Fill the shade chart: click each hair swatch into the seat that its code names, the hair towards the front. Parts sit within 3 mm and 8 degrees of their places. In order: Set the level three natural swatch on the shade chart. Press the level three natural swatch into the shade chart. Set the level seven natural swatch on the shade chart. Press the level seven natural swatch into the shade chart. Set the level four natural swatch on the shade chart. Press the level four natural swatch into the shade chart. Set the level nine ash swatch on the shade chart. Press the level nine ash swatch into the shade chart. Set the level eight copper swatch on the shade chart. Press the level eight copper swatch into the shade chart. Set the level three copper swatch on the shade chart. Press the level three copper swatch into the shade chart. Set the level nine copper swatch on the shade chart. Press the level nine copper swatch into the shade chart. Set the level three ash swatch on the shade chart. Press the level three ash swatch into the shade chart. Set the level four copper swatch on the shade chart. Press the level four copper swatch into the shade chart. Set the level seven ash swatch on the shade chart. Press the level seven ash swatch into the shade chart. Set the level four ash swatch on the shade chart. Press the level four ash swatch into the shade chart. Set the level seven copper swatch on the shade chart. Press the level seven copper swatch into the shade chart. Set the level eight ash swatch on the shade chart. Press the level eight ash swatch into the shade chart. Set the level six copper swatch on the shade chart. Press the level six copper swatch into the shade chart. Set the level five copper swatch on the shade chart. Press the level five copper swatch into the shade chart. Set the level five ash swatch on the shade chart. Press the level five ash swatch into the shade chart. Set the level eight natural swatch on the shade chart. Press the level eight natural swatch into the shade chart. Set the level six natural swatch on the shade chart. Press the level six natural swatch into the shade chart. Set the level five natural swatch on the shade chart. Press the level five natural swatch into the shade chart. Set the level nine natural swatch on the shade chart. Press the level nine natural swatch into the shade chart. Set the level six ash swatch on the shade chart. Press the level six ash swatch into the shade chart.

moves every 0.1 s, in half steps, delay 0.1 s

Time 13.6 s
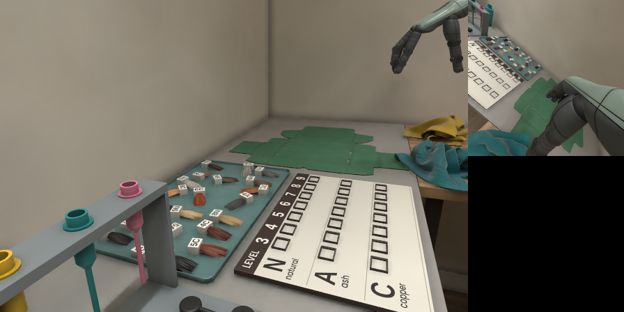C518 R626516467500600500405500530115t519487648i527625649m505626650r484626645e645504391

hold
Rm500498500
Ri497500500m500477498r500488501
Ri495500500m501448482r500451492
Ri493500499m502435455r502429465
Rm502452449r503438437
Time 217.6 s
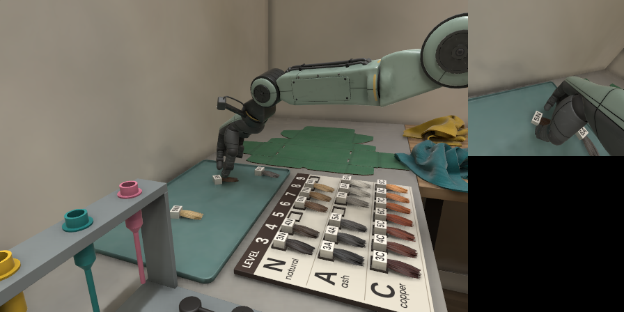C518 R491575452472596492472500596023t519527649i520586650m508552589r487549580e586504376

hold
R486506503
R476514503
R480522502502500498500
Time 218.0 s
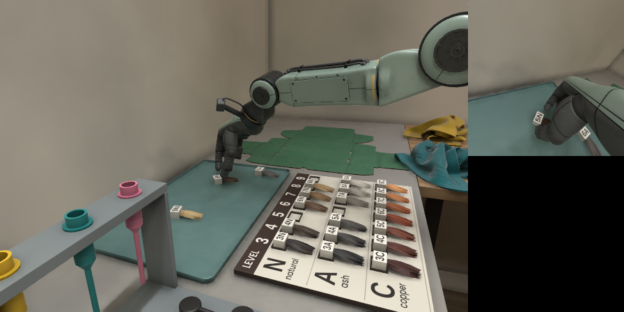C518 R489576452471595492472500596023t519527649i520586650m508552589r487549580e585504377

R492526500t500501500i500498500
R498516498t500505500i501494500
R500506500t500508500i501491500
Rt500511500i501489500
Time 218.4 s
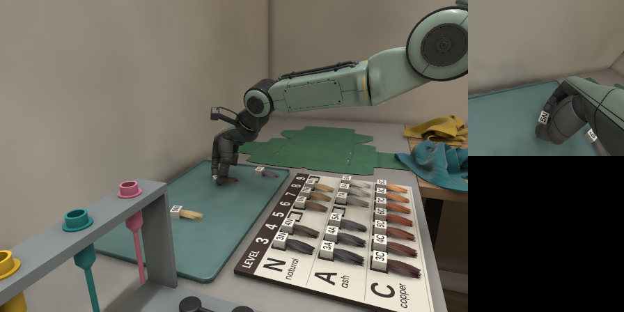C518 R487580453472596492472500596019t519530649i520582650m508552589r487549580e581502379

Rt500501500i500497500
Rt501506498i501493498m500500498r500500498
Rt501512496i502487495m500500496r500500496
R500496500t501516495i502485495
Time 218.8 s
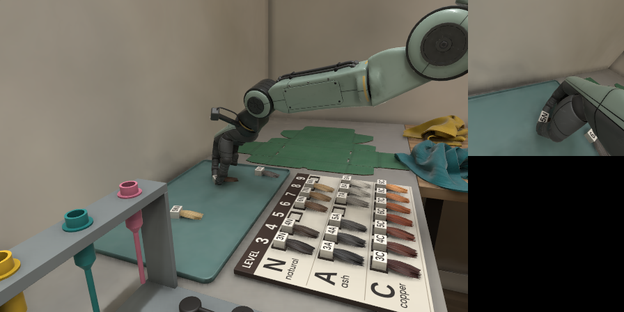C518 R488581453472596492472500596012t519534648i521577650m508552588r487549579e581502379

R502478500500502500500m500500496r500500496
R503458495500504500500t502516496i502486496m500500496r500500497
R514446481500512500500m500500496r500500497
R529446461500520500500m500500496r500501497
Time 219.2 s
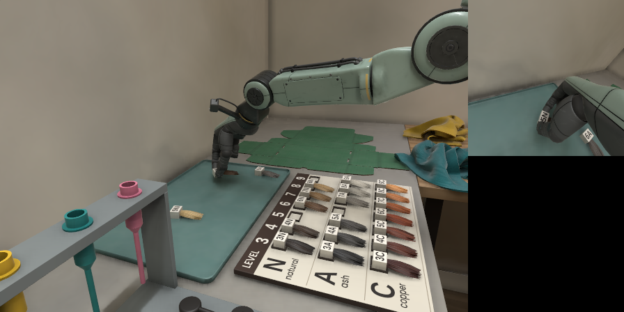C518 R488574452472596493475500597011t519535648i521576650m508553583r487549574e583503377

R548462439500524500500
R561480422498528500500i502485496m500500496r500501497
R568494414498530500500
R570500414500528498500m500500497r500501497
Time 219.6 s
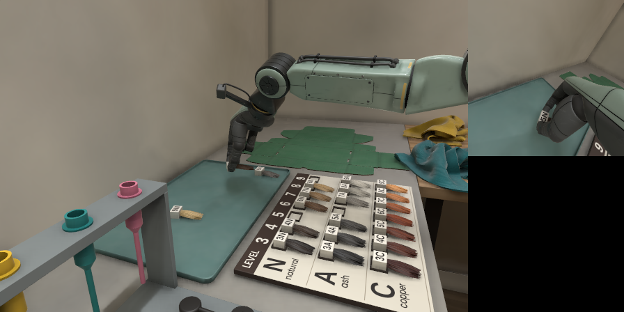C518 R499567438470595499494500600011t519535648i521577650m508553579r487550571e594509366

R568504414500528498500t502515496m500501498r500501497
R567504412500528500500
R567506412498528498500
R568508414498530498500
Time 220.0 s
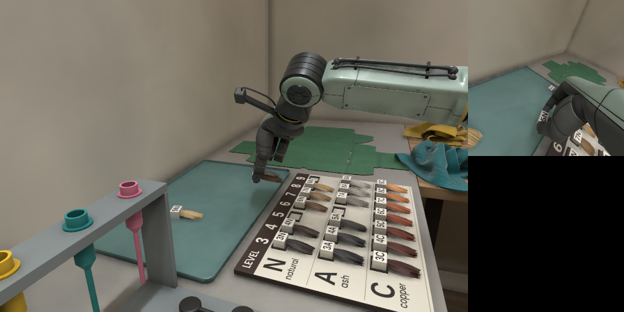C518 R514567419471595506516499599011t519535648i521577650m508554576r486551568e609513354

R564512417500528498500
R560516424500524498500
R545522444498520498500
R529528463498514498500
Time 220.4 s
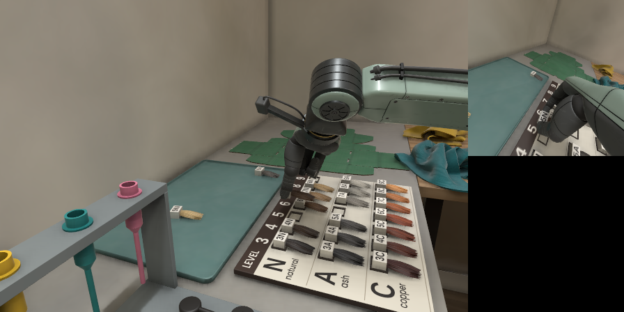C518 R528569402472595512535499594011t519535648i521577650m508554576r486551568e620514349

R513522483
R503510495498502498500
hold
hold
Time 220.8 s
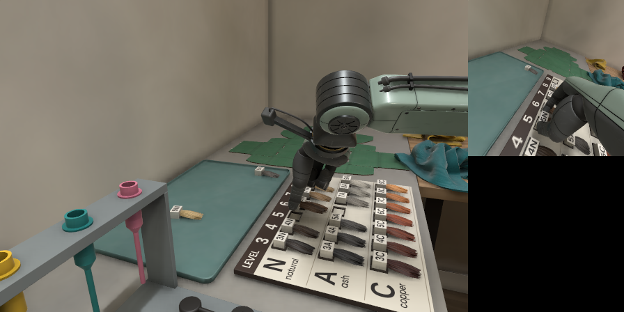C518 R530573399473596512540500592011t519535648i521577650m508554576r486551568e622513349

R499512496500502500500
R499524494
R499524496
R500518500
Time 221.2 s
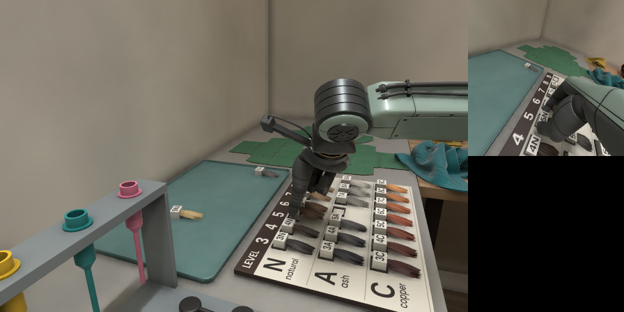C518 R530576398474596512541500591011t519535648i521577650m508554576r486551568e621513349

R500516500
R500516500t502511498i502488497r500501500
R500506500t500504499i500496499
R500500500500500498500t500499500i500501500r500499500
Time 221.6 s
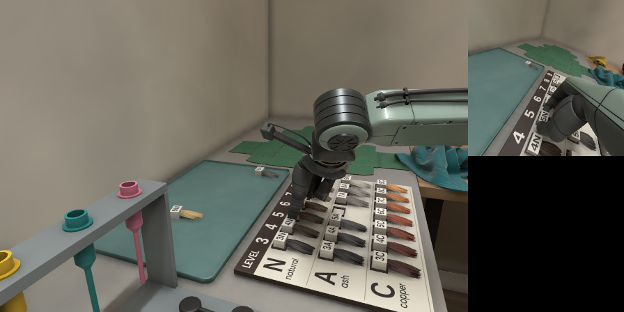C518 R530578398473595512541500591011t520535648i521577650m508554576r486551567e621513349

R500500500r500499500
Rt500499500i500501500
Rt500499500
Rt500497500i500502500
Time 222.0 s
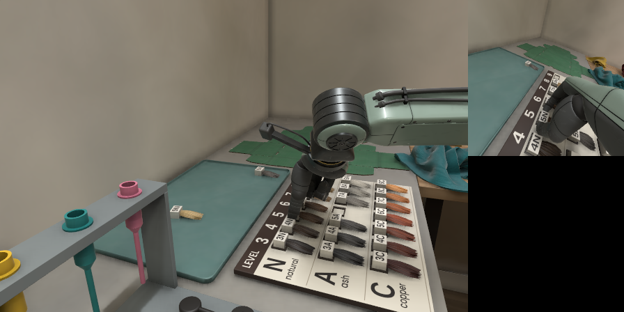C518 R530578398474596512541499591014t519533648i520579650m508554576r487551568e621514349

Rt500497500i500503500
Rt500498500
Rm500499505r500499504
R500496500
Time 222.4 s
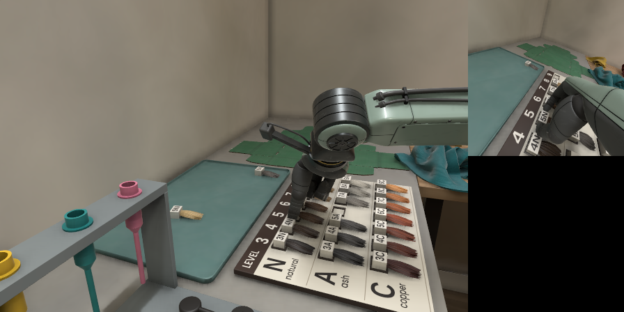C518 R530578398474596512541499591018t519531648i520582650m508554576r487550568e621514349

R500480500r500499504
R499466496498500500500m500500503r500499504
R497474478489500504500m500500506r500499505
R497492464481500508500m500500506r500499506
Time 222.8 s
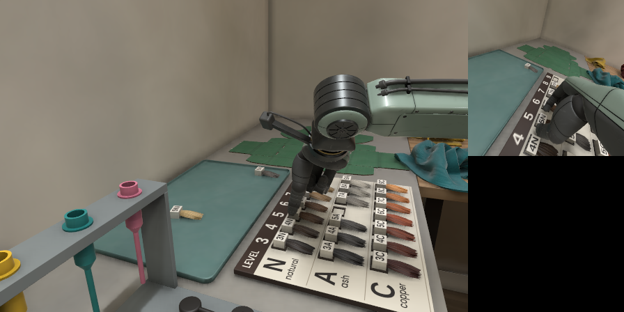C518 R530574397473596511541501591018t519531648i520582650m508552582r487549573e621513349

R496510472485500507500m500500506r500500505
R497524486m500500503
R498538492i499500500m500500502
R498554488r500500501
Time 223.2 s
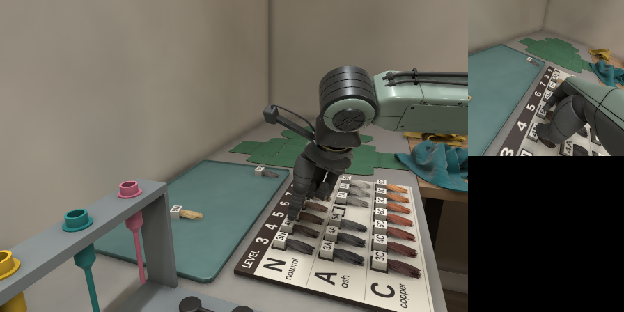C518 R529574392469595504541509591018t519531648i521582650m508552588r487549579e623513349

R497556486
hold
hold
R499522496i498500502
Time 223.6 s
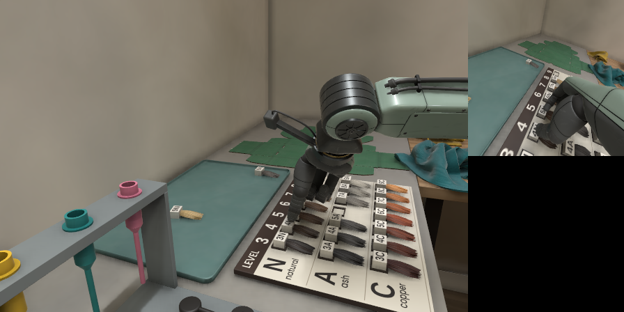C518 R529575392469595508542506591018t519531648i521582649m508552589r487548580e622513349

R494502501500500500500t500496500i497503502
R495506503i497503501
hold
R502506502i498504500
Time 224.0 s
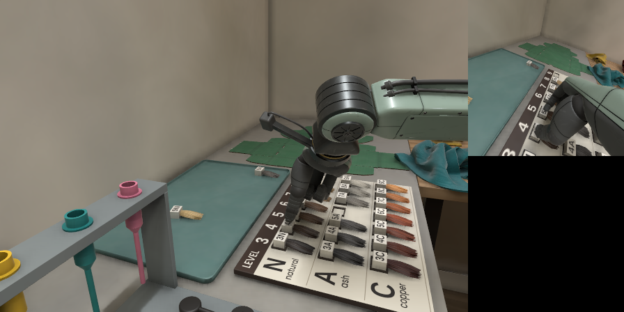C518 R528575392470595510542504591021t519527648i520584650m508552589r487548580e622514349

hold
Ri498504500
R498492502
R493476504i498505500
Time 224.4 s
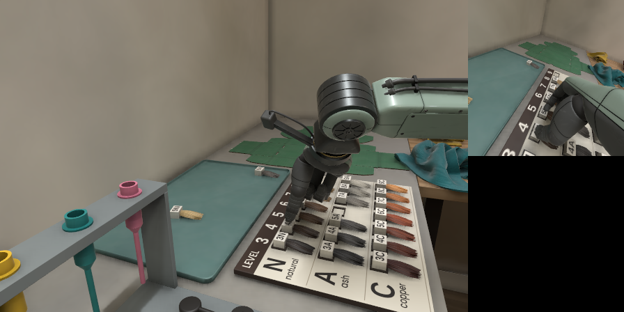C518 R528574393470595509541505591022t519527648i520584650m508552589r487548580e622514349

R463474510500496500500i499501500
R430486517500492498500i500498500
R406496522502488498500
R399500525502486498500
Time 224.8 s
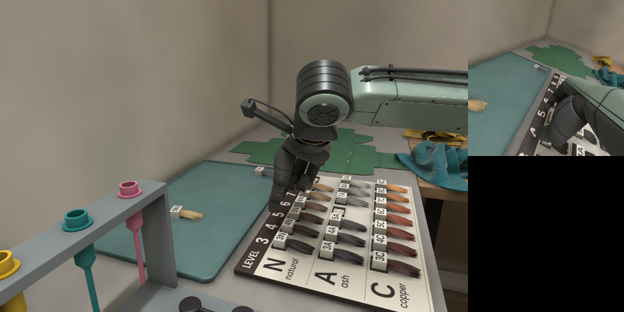C518 R518570395470595507538505592024t519527648i519587651m508552589r487548580e615513350

R397502524502486500500i500499499
R399502523502488500500
R399502525502488500500
R399504525502486500500
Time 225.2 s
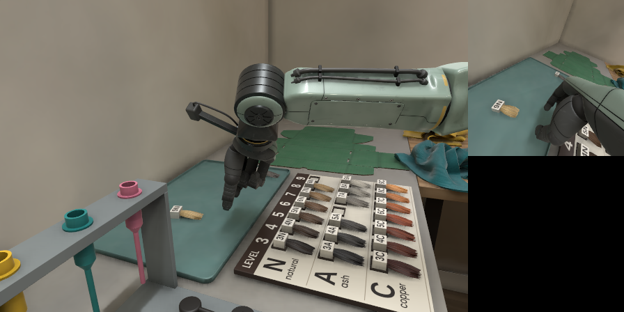C518 R495571401471596505528503596023t519527648i520585650m508552589r487548580e594510353

R403510522502486500500
R410514521502488500500
R432518516502490500500
R457524509502492502500
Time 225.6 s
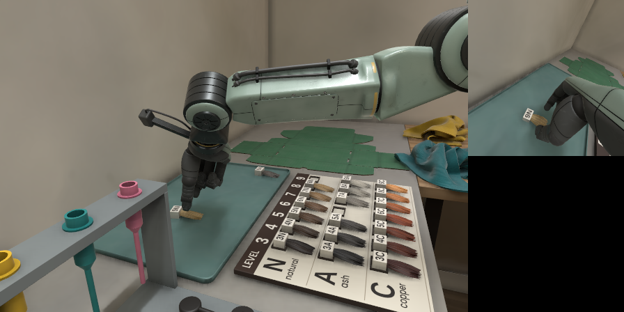C518 R475573406472596504519502598023t519527648i520585650m508552589r487548580e574503357

R482518504
R496506501
hold
hold
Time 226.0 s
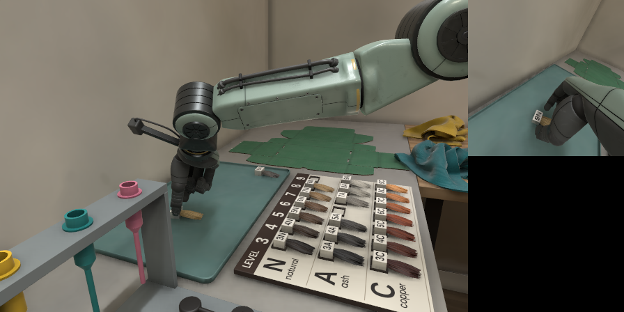C518 R471576407471596504517501599023t519527648i520585650m508552589r487548580e568499359

hold
hold
R500502500
R500502502
hold
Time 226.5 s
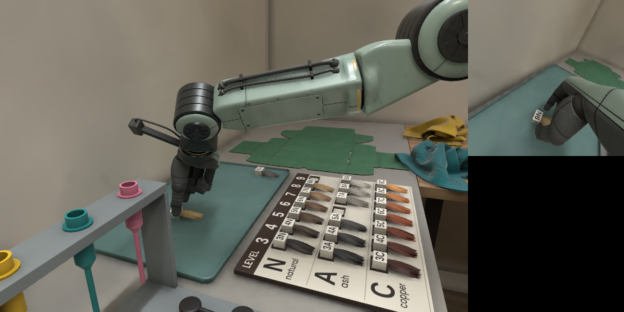C518 R471577406471596504517501599023t519527648i520585650m508552589r487548580e568499359

hold
hold
R489506504
R479512508502500500500
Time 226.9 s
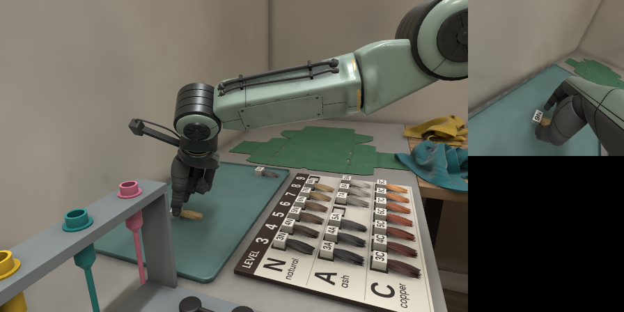C518 R470577407471596504517501599023t519527648i520585650m508552589r487548580e568499359

R483516508
R493520504
R498514502t500504500i500496500
R502504500t500507500i501493500
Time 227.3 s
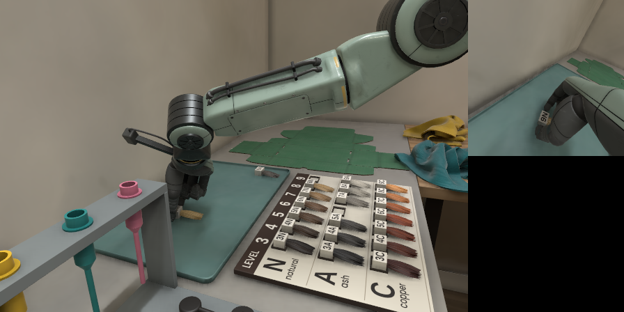C518 R467581408471596505517500599023t519527648i520585650m508552589r487548580e562495360

Rt500510501i501490501
Rt500510500i501490500
Rt500501500i500498500
Rt501506498i501493497m500500498r500500498
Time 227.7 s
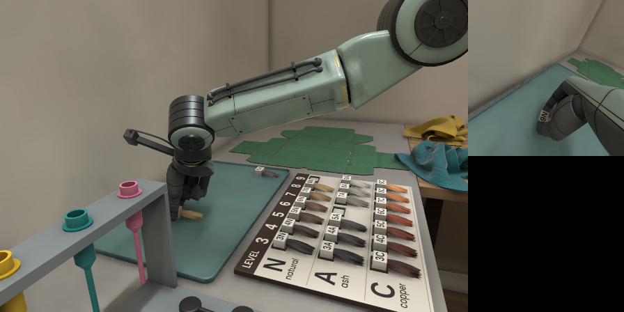C518 R467581408471596505517500599012t519534649i520578651m508552589r487548580e561495360

R500498500t501512496i502487495m500500496r500500496
R500480500t502515495i503486495
R505460503t502516496i503485496m500500496r500500496
R523452512500502500500i502486496m500500496r500500497
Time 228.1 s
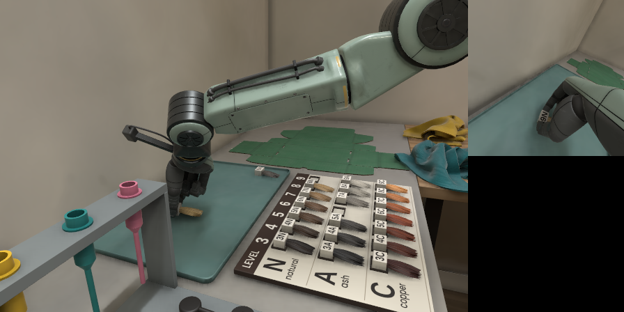C518 R467578408471596505517500599011t519535648i521576649m508552585r487548576e562496360

R545454521500504500500m500500496r500500497
R570466532500506500500m500500496r500501497
R590484540500508500500
R597496545500510500500i502485496m500500496r500501497
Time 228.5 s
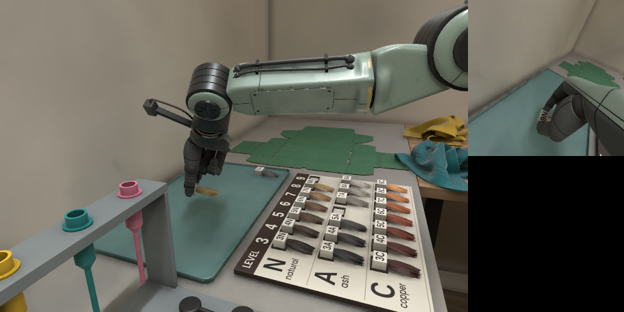C518 R479569414471596506520500598010t519535648i521577650m508553580r487549572e574502360

R600498547500510498500
R599500545500508498500m500501497r500501497
R599502545500508500500
R599502545500508500500
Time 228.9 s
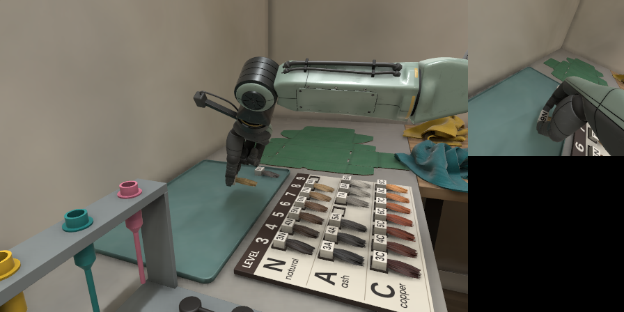C518 R501569424472596507526501597011t519535648i521577650m508553577r487550569e592509359

R597502543500508500500m500501499r500501499
R597502543502510500500
R597504545502510498500
R597506543500508498500
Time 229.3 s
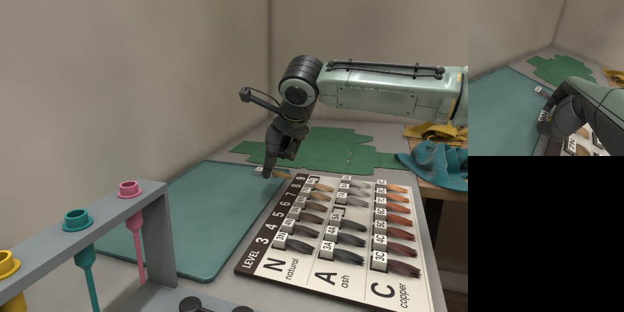C518 R523569433472596508532501595011t519535648i521577650m508554576r487551568e606512357

R597506543500508500500
R593508542502510500500
R586512539502508500500
R565518529502506498500
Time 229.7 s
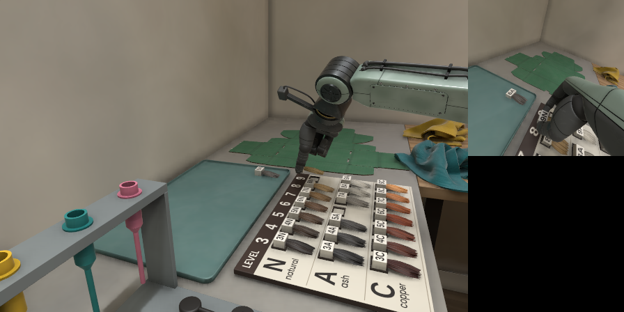C518 R544571443472596510538502592011t519535648i521577650m508554576r487551568e616513352

R543526518500506498500
R520520510
hold
R500500500502500500500
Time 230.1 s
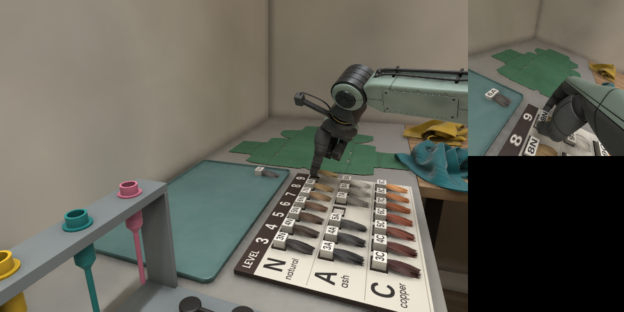C518 R552575447473596510541502591011t519535648i521577650m508554576r487551568e619514350

hold
hold
R498504498502502500500
R497510495
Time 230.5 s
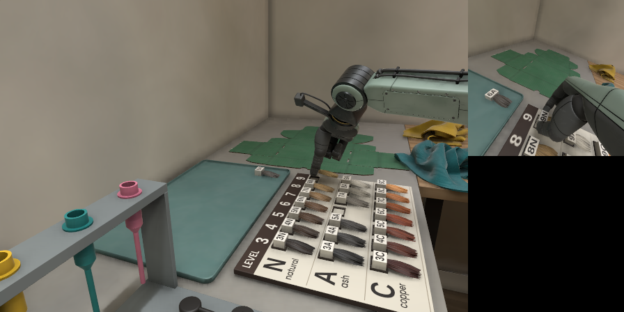C518 R552575447473596511541501591011t519535648i521577650m508554576r487551568e619514350

R497514495502502500500
R497516496
R498516500
R500518500t502513497i502487497
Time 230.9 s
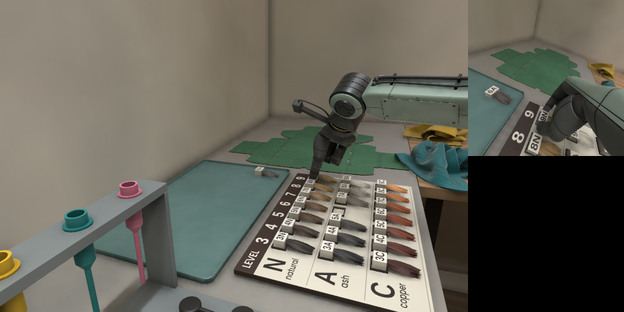C518 R551578446473596512542500591011t519535648i521577650m508554576r487551568e619514350

R500508500t501505499i501494499
R500500498t500499500i500499500
R500500500i500500499
Rt500499500i500500499
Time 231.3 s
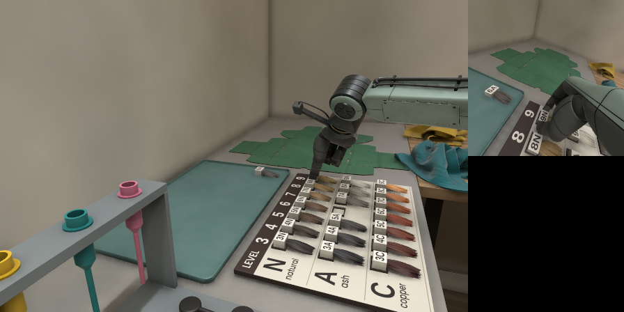C518 R551579446473596513542500591013t520535648i520578650m508554576r487551568e619513350

Rt500499500
Rt500498500i500502500
Rt500496500i500503500
R500498500t500497500
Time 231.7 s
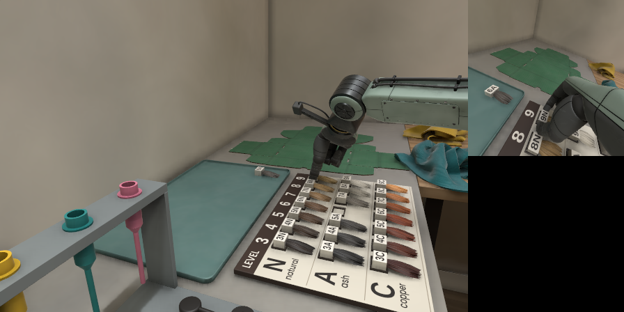C518 R551579446473596512542500591015t519533648i520580650m508554576r487551568e619514350

R500482500i500501500
R500464498
R497468484491500504500m500499504r500499503
R495488468477500509500m500498508r500498507
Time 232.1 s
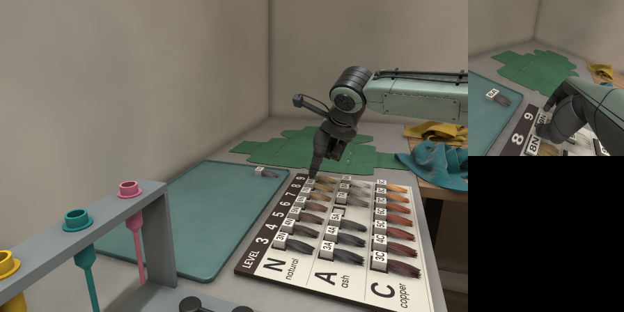C518 R551574445473596512542501591018t519531648i520582650m508554576r487551568e619514350

R496506472479500508500m500498509r500497508
R497522486i499501500m499499509r500498508
R496540491r500499505
R497560484i499503501r500500503
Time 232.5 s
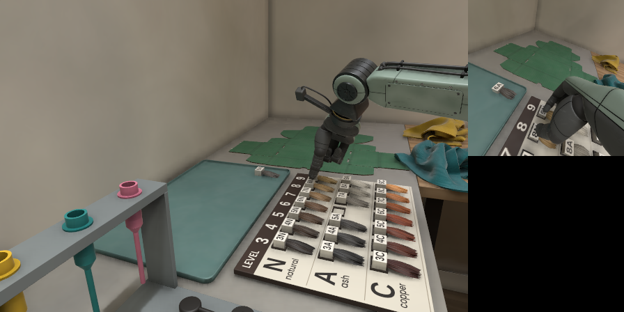C518 R550575441468595502542512590016t519530648i521578648m508552586r487548577e620513349

R496562480i499505502m500501502
R496560482i499506503
Ri498507504
Ri498508504
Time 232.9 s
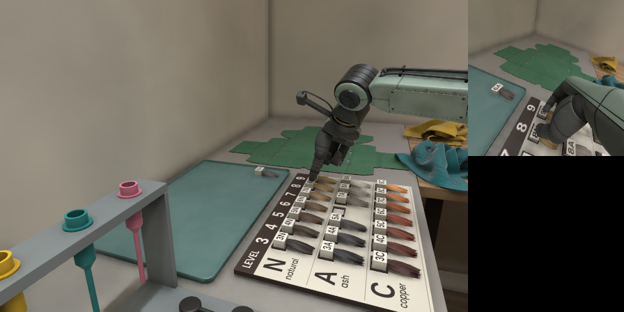C518 R550575441468595507542508590016t519530648i521578647m508552589r487548579e620513349

Ri497509505
R498532490i497510505
R498498498t500497500i497514504
R491482508490498500500i497515502r500500501
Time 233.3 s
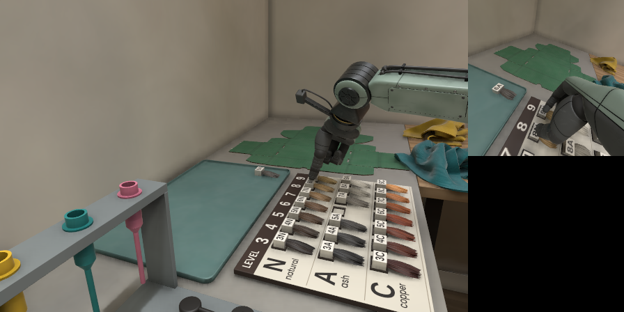C518 R550574440469595505542509590017t519530648i521580651m508553589r487548579e620514349

R483472518496500501500i497514500
R464474532502500500500i500501499
R440486543506500499500i501494498
R421498553507500496500i501492498
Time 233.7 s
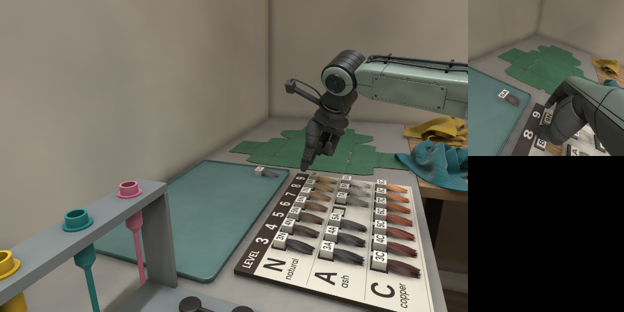C518 R544570445470595504542509590026t519527648i519592651m508553589r487548580e616514353

R414504559507500496500
R418508558508498498500
R427512550508498498500i500499500
R446520536508500498500
